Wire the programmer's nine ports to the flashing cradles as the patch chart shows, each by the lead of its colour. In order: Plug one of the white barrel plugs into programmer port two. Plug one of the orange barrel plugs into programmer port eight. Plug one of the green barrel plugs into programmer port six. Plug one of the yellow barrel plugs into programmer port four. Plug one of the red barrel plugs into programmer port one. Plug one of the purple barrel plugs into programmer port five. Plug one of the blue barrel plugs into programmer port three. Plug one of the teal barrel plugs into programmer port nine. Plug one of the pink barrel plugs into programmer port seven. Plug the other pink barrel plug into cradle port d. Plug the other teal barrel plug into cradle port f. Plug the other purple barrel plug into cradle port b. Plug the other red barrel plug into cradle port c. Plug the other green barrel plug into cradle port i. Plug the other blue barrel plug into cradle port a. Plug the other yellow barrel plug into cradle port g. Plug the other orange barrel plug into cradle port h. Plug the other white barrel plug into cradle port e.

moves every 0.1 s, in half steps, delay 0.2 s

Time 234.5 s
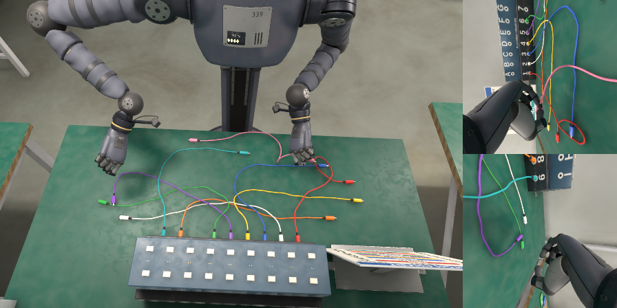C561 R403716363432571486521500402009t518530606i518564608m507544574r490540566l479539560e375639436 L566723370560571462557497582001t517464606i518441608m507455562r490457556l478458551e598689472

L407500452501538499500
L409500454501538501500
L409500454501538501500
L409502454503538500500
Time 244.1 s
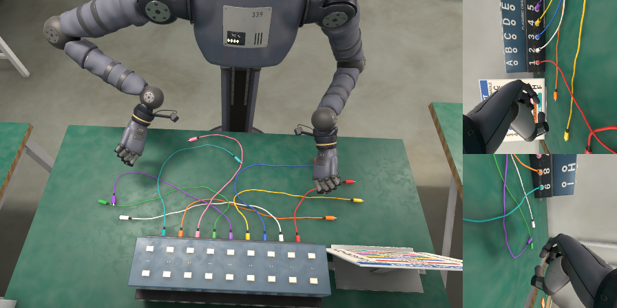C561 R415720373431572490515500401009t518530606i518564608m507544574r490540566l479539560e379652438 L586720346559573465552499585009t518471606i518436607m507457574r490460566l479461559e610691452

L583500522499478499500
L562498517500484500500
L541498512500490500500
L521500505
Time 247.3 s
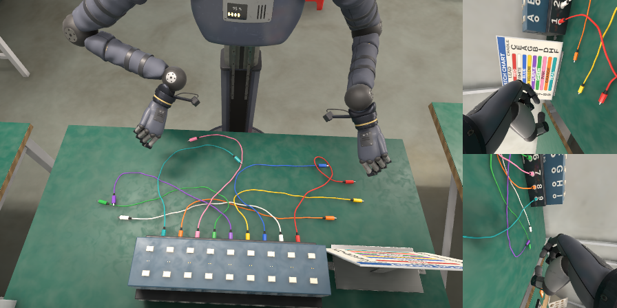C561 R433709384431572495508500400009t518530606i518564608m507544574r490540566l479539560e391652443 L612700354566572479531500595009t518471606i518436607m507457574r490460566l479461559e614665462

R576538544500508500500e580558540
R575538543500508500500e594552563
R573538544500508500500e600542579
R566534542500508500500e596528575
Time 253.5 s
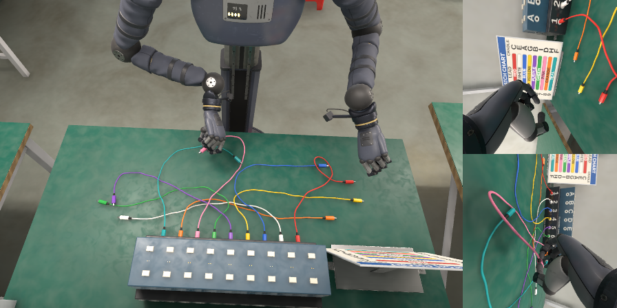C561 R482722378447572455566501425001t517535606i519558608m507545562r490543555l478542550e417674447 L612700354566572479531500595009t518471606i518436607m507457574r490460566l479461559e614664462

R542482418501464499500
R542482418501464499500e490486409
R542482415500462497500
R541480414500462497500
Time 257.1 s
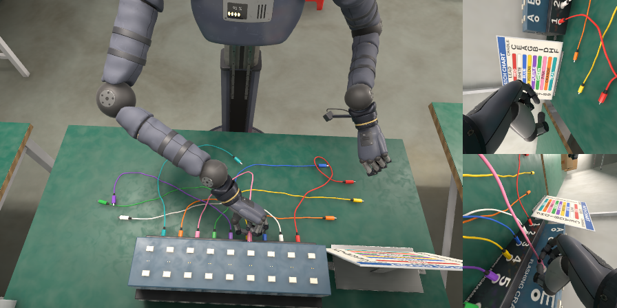C561 R516713304497576435600500496002t516535606i518558608m507545562r490543556l478542550e429652376 L612700354566572479531500595009t518471606i518436607m507457574r490460566l479461559e614664462

Rt502518489i504483489l501500500
Rt502520488i504481488
Rt502522486i504480486
hold
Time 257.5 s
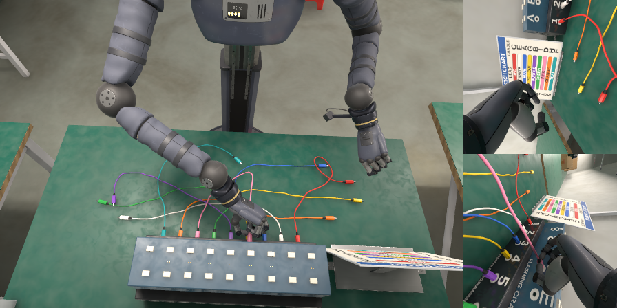C561 R516712304497576435600500496001t517535606i519558608m507545562r490543556l478542551e429651376 L612700354566572479531500595009t518471606i518436607m507457574r490460566l479461559e614664462

hold
R498502491
R498504489
R496504487
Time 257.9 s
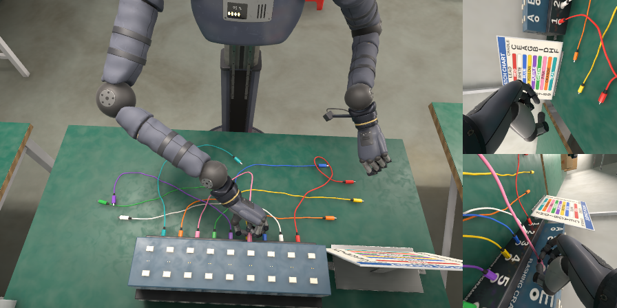C561 R516712304497576435600500496001t517535606i519558608m507545562r490543556l478542551e429651376 L612700354566572479531500595009t518471606i518436607m507457574r490460566l479461559e614664462

R496502484
R495502483
R495502483
R495500480
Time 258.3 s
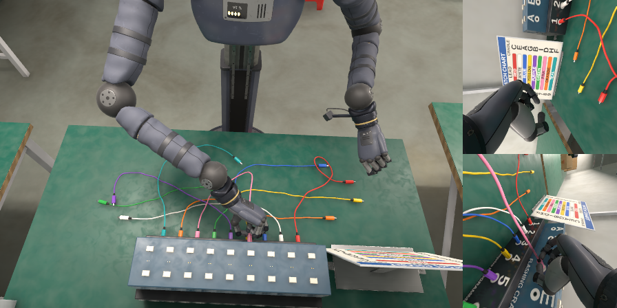C561 R516713303498576435600500496001t517535606i519558608m507545562r490543556l478542551e430651375 L612700354566572478531500595009t518471606i518436607m507457574r490460566l479461559e614664462

R495500477
R495500477
R495500480
R495500486
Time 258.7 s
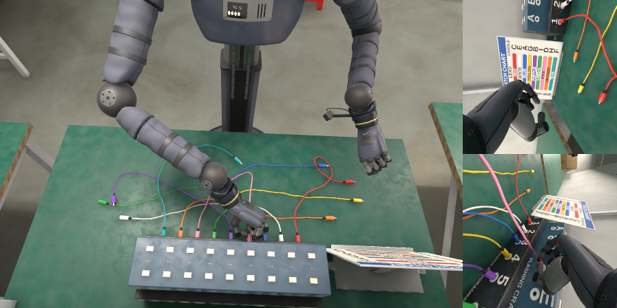C561 R515713303498576435600500496002t517535606i519558608m507545562r490543556l478542551e430651375 L612700354566572478531501595009t518471606i518436607m507457574r490460566l479461559e614664462

R495500483
hold
hold
R496502487
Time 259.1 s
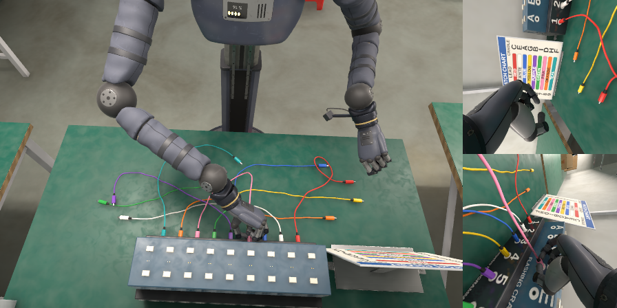C561 R515713302498576435600500496002t517535606i519558608m507545562r490543556l478542551e430650374 L612700354566572478531501595009t518471606i518436607m507457574r490460566l479461559e614664462

R497502494
hold
R497502494
hold
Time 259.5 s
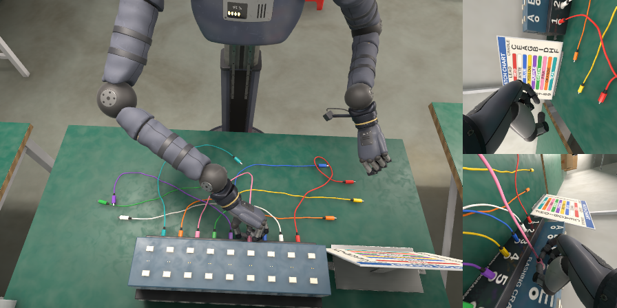C561 R516713302497576435600500496001t517535606i519558608m507545562r490543556l478542551e430650375 L612700354566572478531500595009t518471606i518436607m507457574r490460566l479461559e614664462

hold
R499502499t501512494i502489494
R499500501t500501500i500499500
Rt500498500i500501500
R500502503t500497500i499503500
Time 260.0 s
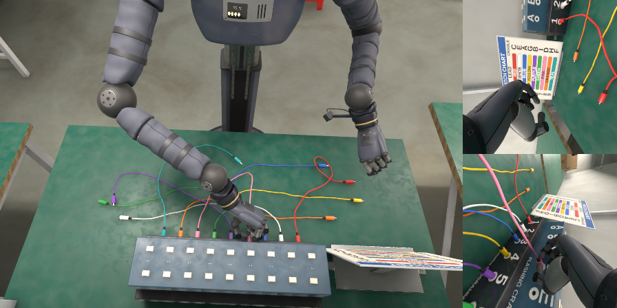C561 R516713302497576435600500496001t517535606i519558608m507545562r490543556l478542551e430651375 L612700354566572479531500595009t518471606i518436607m507457574r490460566l479461559e614664462

Rt500495501i499504499
R500500503t500495501i499505500m500499503r500499502l500499501
R500492506t500497500m500498507r500498506l501497503
R500482511m500498507r500499504l500499504
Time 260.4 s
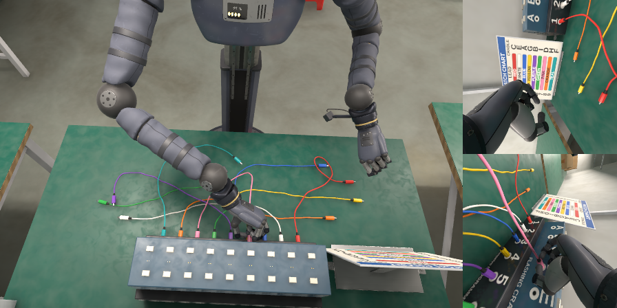C561 R515713302497576435600500496006t517532606i518561608m507545562r490543556l478542551e430651375 L612700354566572479531500595009t518471606i518436607m507457574r490460566l479461559e614664462

R496474520m500500506r500497504l500499503
R490468531m500501505r500498504l500499505 L496500501
R474464546r500499505 L481504506500502500500
R456466559500504500500m500500503l501500504 L463508510500504500500
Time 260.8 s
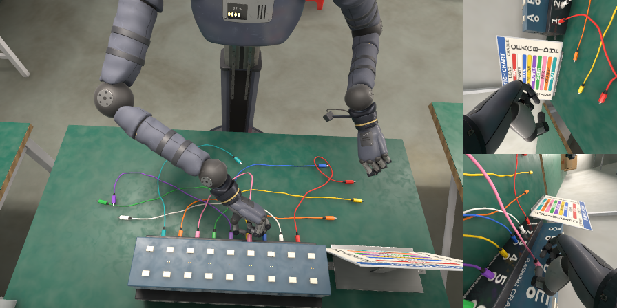C561 R515710304497576435600500496009t517529606i518564608m507543570r490541561l478540554e428651376 L612700354566572479531500595009t518471606i518436607m507457574r490460566l479461559e614664462

R435474565500514500500l501500502 L441514516500506500500
R421486567500524500500 L426518519500508500500
R412492561499530501500e437516577 L413522523500510500500
R408496554499532501500 L406524524500512500500
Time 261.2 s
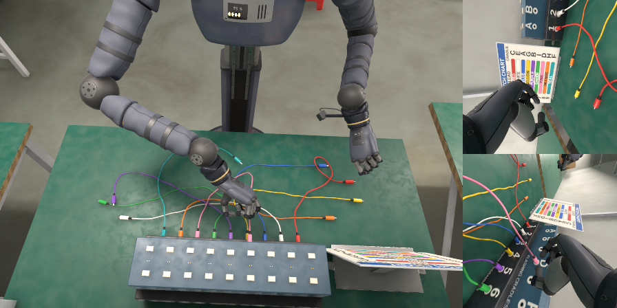C561 R506703316494576435600500491010t517529606i518565608m507543574r490540566l479539559e415652385 L605702355565572477533500594009t518471606i518436607m507457574r490460566l479461559e610667464

R405500547499534501500 L403526527500514500500
R403502545499536501500 L403526527500516500500
R403504543499536501500 L404526526500516500500
R401504540500538503500 L403526524501516501500e457508512
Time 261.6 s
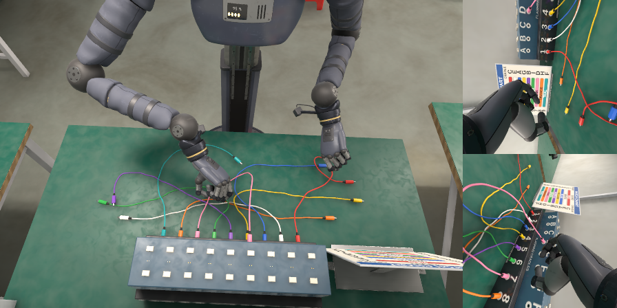C561 R486702328479575437595500469010t517529606i518565608m507543574r490540566l479539560e403654401 L585707360563572471541500591009t518471606i518436607m507457574r490460566l479461559e599671468

R401506537500540503500 L403526524501514501500e457508509
R404508537497540503500 L403524524500514500500
R404512537497538503500 L404526526500516500500e469508501
R404512537500538503500 L403526527500516500500e488510487
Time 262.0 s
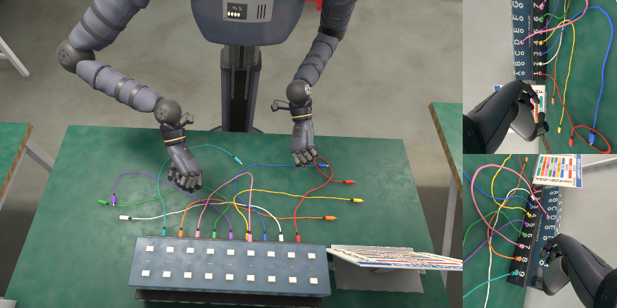C561 R464702337462575445583501444010t517529606i518565608m507543574r490540566l479539560e394652416 L564712365560572465551500586009t518471606i518436607m507457574r490460566l479461559e589673471

R404514537500538503500 L404526526501516501500e497514473
R404518537500538503500 L403526524501514501500e496518463
R402522538500538503500 L403526524500514500500e496522452
R403524540499538501500 L406524524500514500500e486522456
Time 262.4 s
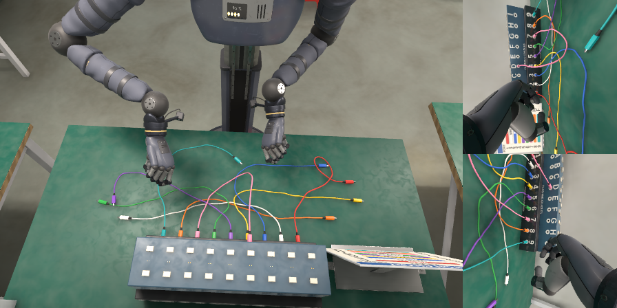C561 R442705345448574457564501423010t517529606i518565608m507543574r490540566l479539560e387647427 L542718370555572458561500580009t518471606i518436607m507457574r490460566l479461559e584675469

R405526541499536501500 L415522523501512501500e470516473
R408528541500532503500 L426520519501508501500
R418530540500528503500 L443514515501506501500
R429528535499524501500 L461510511
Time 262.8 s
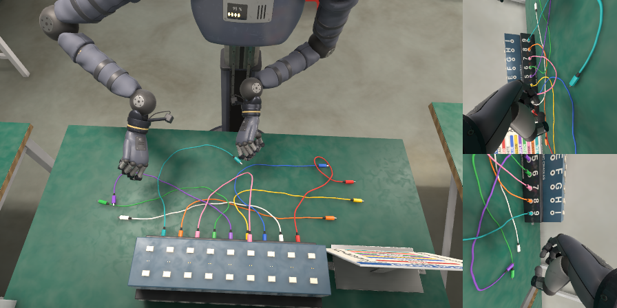C561 R421710354437573473540500408010t517529606i518565608m507543574r490540566l479539560e383640435 L522723375551572453568500573009t518471606i518436607m507457574r490460566l479461559e580679461

R448522526499516501500 L480506505499502501500
R465516518500510503500
R484508509501506501500
R496502504
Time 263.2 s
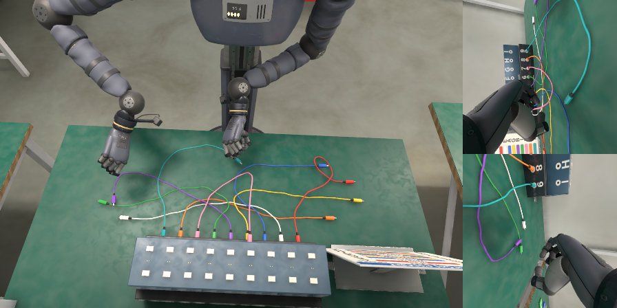C561 R405716362433572483524500403010t517529606i518565608m507543574r490540566l479539560e381635438 L513725377550572452570500571009t518471606i518436607m507457574r490460566l479461559e574680460

hold
hold
L494514508500502500500
L487532515
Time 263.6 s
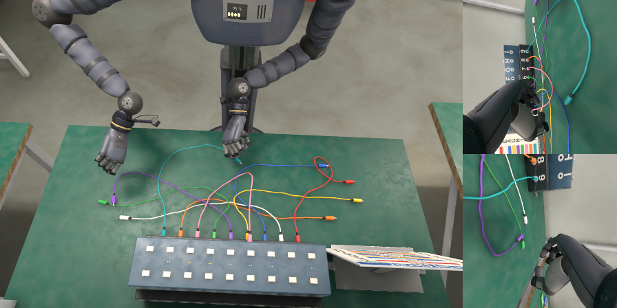C561 R403717363432572486521501402010t517529606i518565608m507543574r490540566l479539560e380635439 L513725377549572451570500571009t518471606i518436607m507457574r490460566l479461559e574680460

L485546516501502499500
L488550514501502499500
L491546511
L495538507
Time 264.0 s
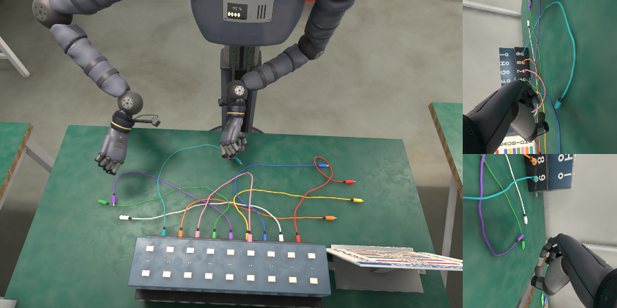C561 R403717363432572486521501402010t517529606i518565608m507543574r490540566l479539560e380635439 L511733380549572451571499570009t518471606i518436607m507457574r490460566l479461559e572680460

L497532503
R500500500 L500530500
L500524500
L500518500
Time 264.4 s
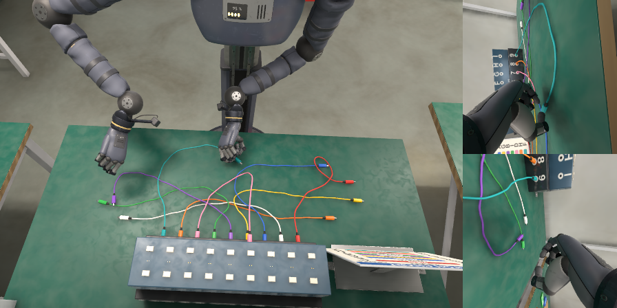C561 R403717363432572486521501402010t517529606i518565608m507543574r490540566l479539560e380635439 L509741381549572451571499570009t518471606i518436607m507457574r490460566l479461559e571681458

L500510500500502500500
hold
Li500499501
hold
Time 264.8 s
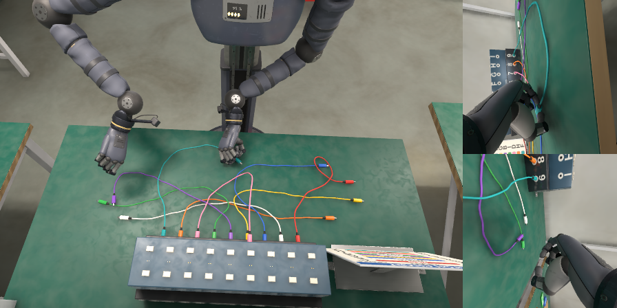C561 R403717363432572486521501402010t517529606i518565608m507543574r490540566l479539560e380635439 L509744381549572450572500570009t517471606i518436607m507457574r490460566l479461559e570681457

Lt500496501i500503501
L501508501i500504501
L501512501t501496500i501504500
L503516503t501497500i501505500
L504518504
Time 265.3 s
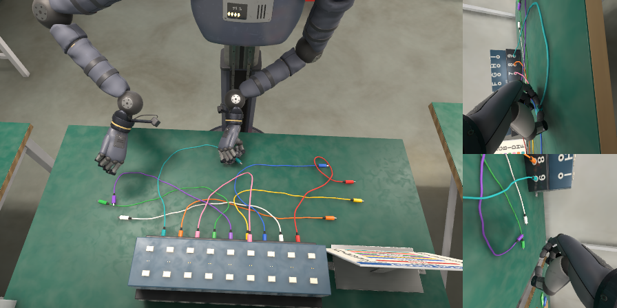C561 R403717363432572486521501402010t517529606i518565608m507543574r490540566l479539560e380635439 L509744381548572450572500569005t516468607i518438608m507457574r490460566l479461559e570681457

L504518504503500500500t501498500
Lt501501500i500504501
Lt501502500i500500501
Lt502494497i501507497m500500499r500500499l500500499
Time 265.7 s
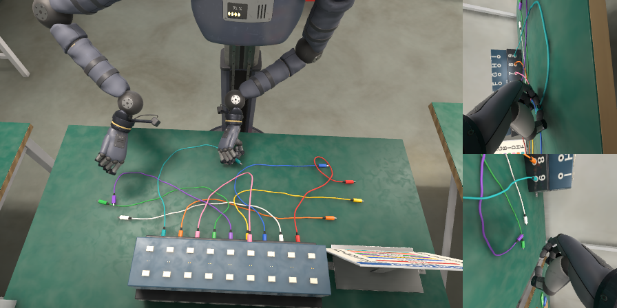C561 R403717363432572486521501402010t517529606i518565608m507543574r490540566l479539560e380635439 L509744380547572450572501570003t516466606i518440607m507457574r490460566l479461559e570681457

Lt503485492i503513493m500500497r500500497l501500497
Lt504479488i504519489
Lm500500497r500500497l501499497
Lm500500497r500500497l501499497
Li503519489m500500497
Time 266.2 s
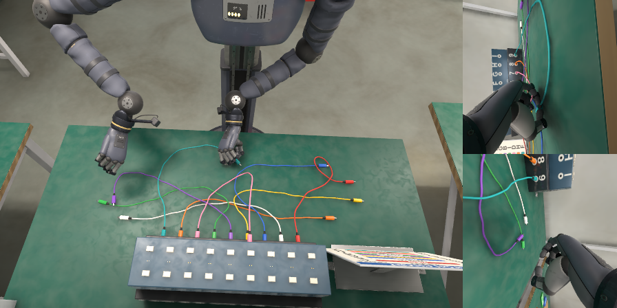C561 R403717363432572486521501402010t517529606i518565608m507543574r490540566l479539560e380635439 L509743379547572450572502570001t517465605i522441606m507457571r490460563l479461557e570681456

Lt504480487m500500497r500500497l500500498
L501502499500500500500m500500497r500499497l500500498
L503506503501500499500
L505510506502500496500m500500497r500499498l500499498
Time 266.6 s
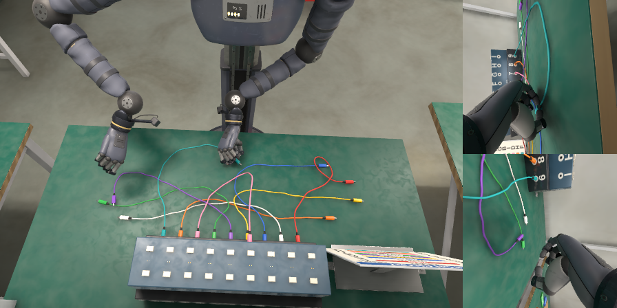C561 R403717363432572486521501402010t517529606i518565608m507543574r490540566l479539560e380635439 L509744380547572450572501570001t516465606i519441606m507457568r490460560l479460554e570681457

L507506507
L505498506
L504482502m500499499r500499499l500499499
L500462494501502499500
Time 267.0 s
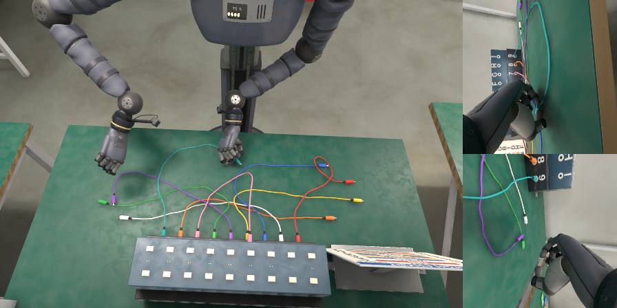C561 R403717363432572486521501402010t517529606i518565608m507543574r490540566l479539560e380635439 L509744380548572450572501570001t516464606i519441607m507456564r490459558l479460552e570681457

L495444483500510500500t503483489i503516490m500499499r500499498l500499499
L492432467499518499500t503488492i502512493m500499498l500499499
L485428446499526499500t502492495i501509495r499499498
L480430428501532499500
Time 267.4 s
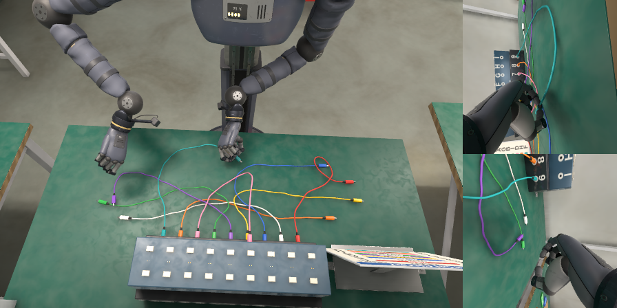C561 R403717363432572486521501402010t517529606i518565608m507543574r490540566l479539560e380635439 L509737379547573449574500568001t516465606i519441607m507456563r490458556l478458551e572681458

L479436418501534499500t501490494i501510495r500499500e526516413
L477442415500536500500t501487493i502511494m500500501
L475446414501538501500t502485491i503513492
L475450414501538501500t502483490i503515491l500500501
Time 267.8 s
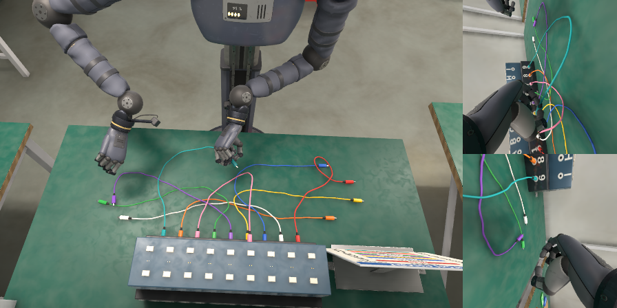C561 R403717363432572486521501402010t517529606i518565608m507543574r490540566l479539560e380635439 L504722365535572440587499550002t517465606i518442607m507455562r490457555l478458550e576683447

L476454411500538500500t503481488i504517489
L474458407501536501500t503479486i504519487
L474464404503536500500
L474472404503534500500t503478486i504520487
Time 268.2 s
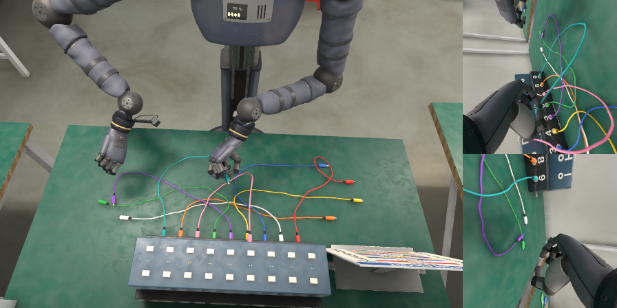C561 R403717363432572486521501402010t517529606i518565608m507543574r490540566l479539560e380635439 L499711346518572433597498524002t517465606i519442607m507455562r490457555l478458551e582683421

L477482410501528501500
L479490421501520501500
L484496438501512501500
L488500460
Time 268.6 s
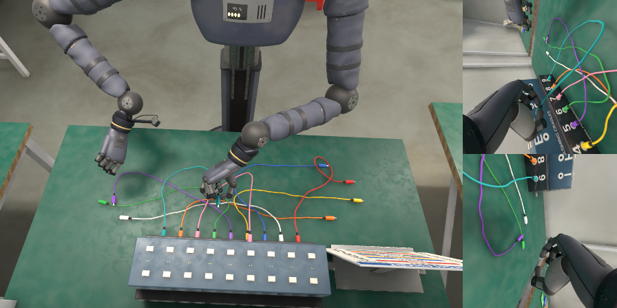C561 R403717363432572486521501402010t517529606i518565608m507543574r490540566l479539560e380635439 L492704325501572431600498500002t517465606i519442608m507455563r490457556l478458551e585674395

L495502480t503479487i504519487
Lt503483490i503515490m500500499l501500499
Lt502488493i502511493r499499499
Lt501489494i502510494
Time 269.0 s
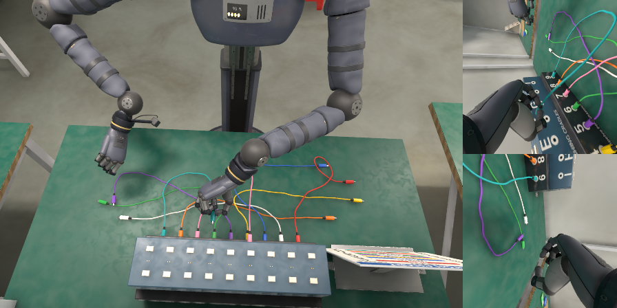C561 R403717363432572486521501402010t517529606i518565608m507543574r490540566l479539560e380635439 L490704316497573431600499495002t517465607i519442608m507455563r490457556l478458551e583669387

hold
Lm500500501l500500501
L499504499r500501501
L499512496
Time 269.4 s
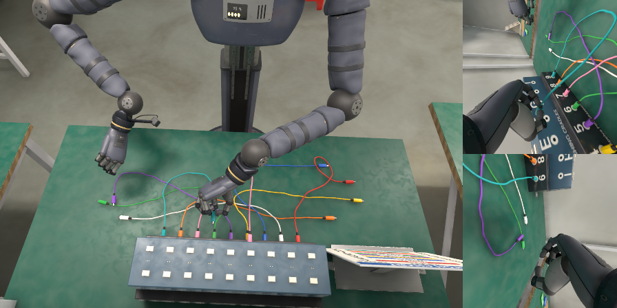C561 R403717363432572486521501402010t517529606i518565608m507543574r490540566l479539560e380635439 L490704316497573431600499495002t517465607i518442608m507455562r489456555l478458550e583669387

L499526487497500500500
L500540476494500503500
L500542473
L498526480
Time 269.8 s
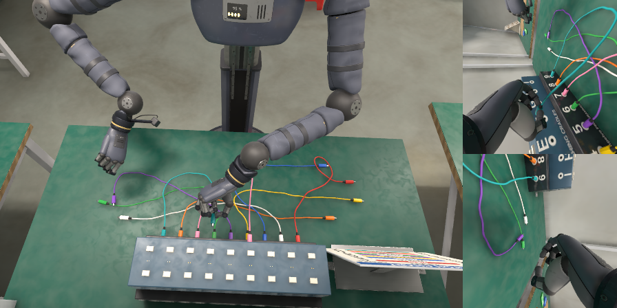C561 R403717363432572486521501402010t517529606i518565608m507543574r490540566l479539560e380635439 L490707314497572431600499495002t516465607i518442608m507455563r490457556l478458551e582669387

L499508484499500501500t502487493i503512493
L499502487t501489494i502510494
L499500490
L499500487t502491496
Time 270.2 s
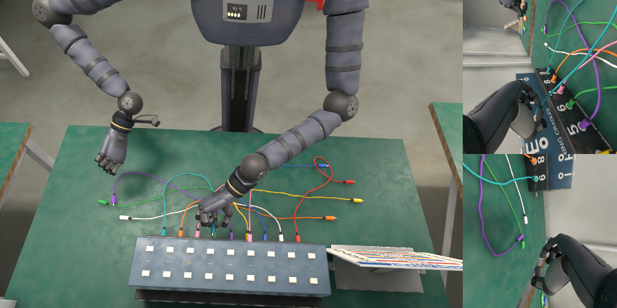C561 R403717363432572486521501402010t517529606i518565608m507543574r490540566l479539560e380635439 L490713309496571429600500495002t516465606i520442608m507455563r490457556l478458551e580668385

L499500487
L500500489
L499500490
L500498492
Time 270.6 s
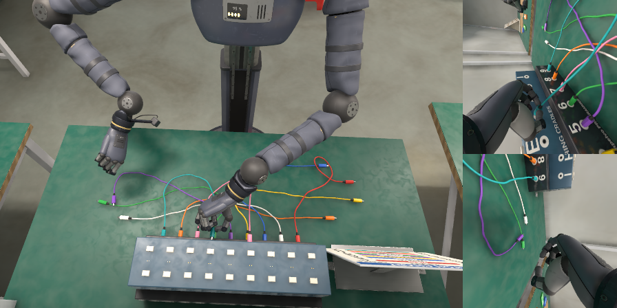C561 R403717363432572486521501402010t517529606i518565608m507543574r490540566l479539560e380635439 L489713307496571429600500495002t515465606i518442608m507455563r490457556l478458551e579667384

L500498492
L502498490t502487493i502512492
L500498489t502485492i503514491
L502498487t502482490i504516489
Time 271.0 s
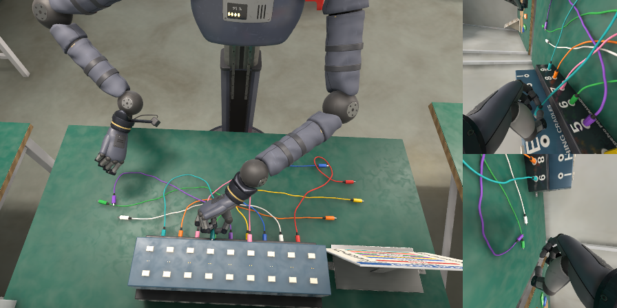C561 R403717363432572486521501402010t517529606i518565608m507543574r490540566l479539560e380635439 L489713305496571429600500495002t517465606i518442607m507455563r490457556l478458551e578666382

Lt502480488i504517488
Lt502478487i504519487
Lt502477485i505520486
hold
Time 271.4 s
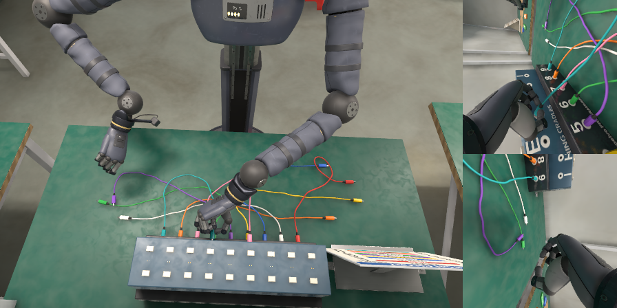C561 R403717364432572486521501402010t517529606i518565608m507543574r490540566l479539560e380635439 L489713305496571430600500495002t518466606i518442607m507455563r490457556l478458551e578666382

Li504520486
L505496487
L506494486
L506494483
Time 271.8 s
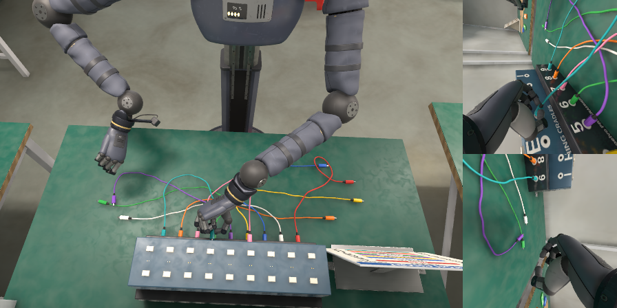C561 R403717364432572486521501402010t517529606i518565608m507543574r490540566l479539560e380635439 L489713305496571429600500495002t518465607i519442607m507455563r490457556l478458551e578666382

L507496480
L507496478
L505496476
L505496476
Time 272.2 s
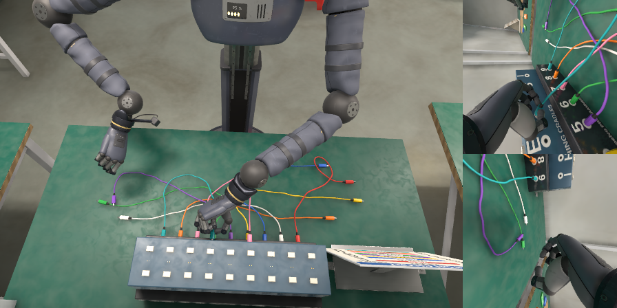C561 R403716364432572486521500402010t517529606i518565608m507543574r490540566l479539560e380635439 L489712305496571430600500494002t519465607i519442607m507455563r490457556l478458551e578666381

L508496476t498478486
L508494476
L505496479
L500498489
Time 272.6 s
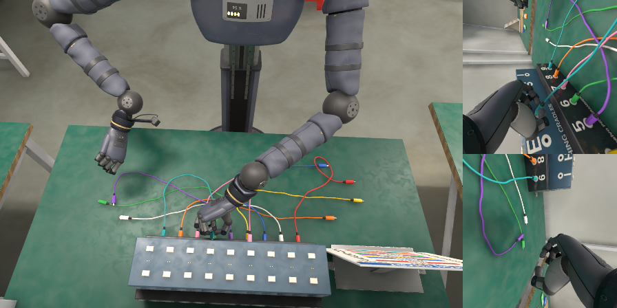C561 R403717364432572486521500402010t517529606i518565608m507543574r490540566l479539560e380635439 L489712303496571429600500494001t521464606i519442607m507455563r490457556l478458551e578665381

L500496492t499481488
L500496492
L500498489
L500500494
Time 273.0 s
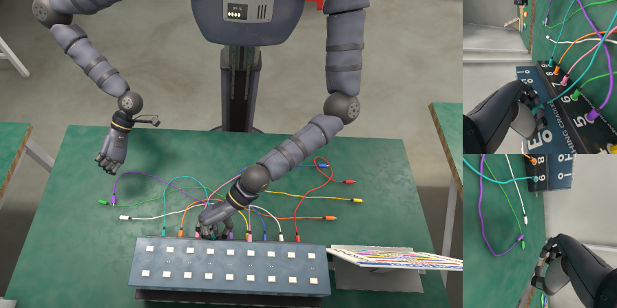C561 R403717363432572486521501402010t517529606i518565608m507543574r490540566l479539560e380635439 L490712301496571429600500495000t519463605i519442607m507455563r490457556l478458551e578664380

L499498501
L498498504
L500500503i504521484
Lt500483489i504520485
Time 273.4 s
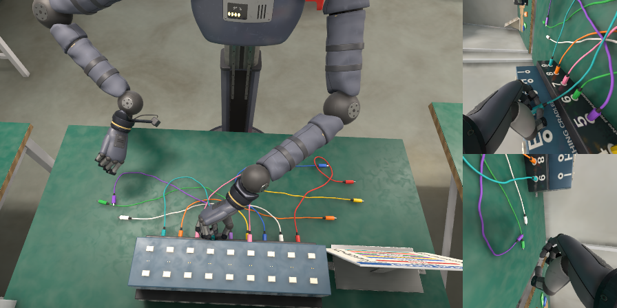C561 R403717363432572486521501402010t517529606i518565608m507543574r490540566l479539560e380635439 L490712302496570429600500495000t518463605i519442607m507455563r490457556l478458551e578664380

Lt499487493i503516489m500500499r500499499l500500499
Lt499492496i502513492r500499498
Lt499493497i502511493r500499499
Ll501500500
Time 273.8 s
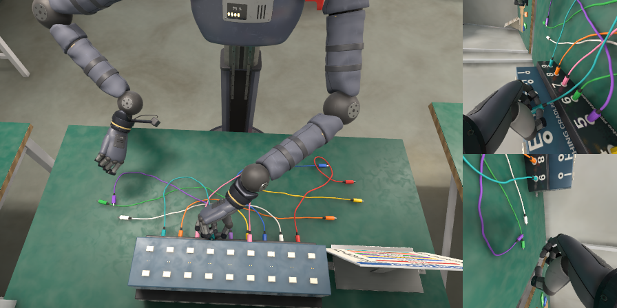C561 R403717363432572486521501402010t517529606i518565608m507543574r490540566l479539560e380635439 L490712302496571429600500495000t517463605i519442608m507455562r490457556l478458551e578665380

Lr500500501
hold
hold
L500500503
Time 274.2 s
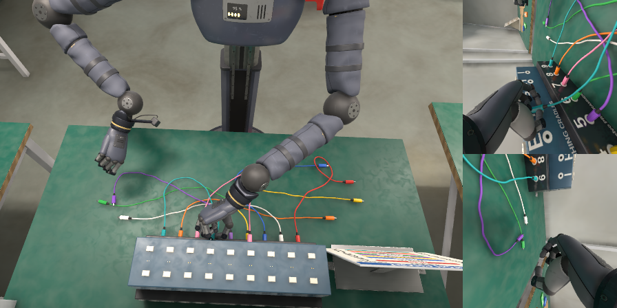C561 R403717363432572486521501402010t517529606i518565608m507543574r490540566l479539560e380635439 L490712302496571429600500495000t515464606i521443608m507455562r490456555l478458550e578665380

L500500508
L501500513
L501500516
L501498521
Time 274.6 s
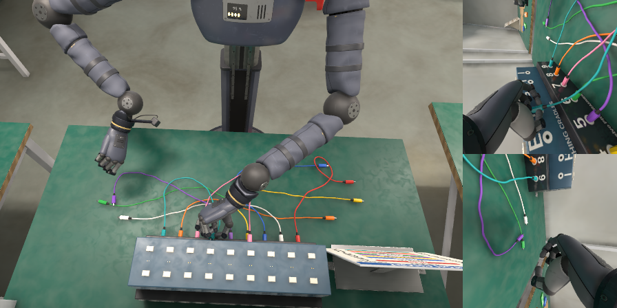C561 R403717363432572486521501402010t517529606i518565608m507543574r490540566l479539560e380635439 L490712303496571429600500495000t515464606i521442608m507455562r490456556l478458550e578665381

L502494528
L502476541501500499500
L502458550503498500500
L500458538503498500500t503491496i500511492m500500501
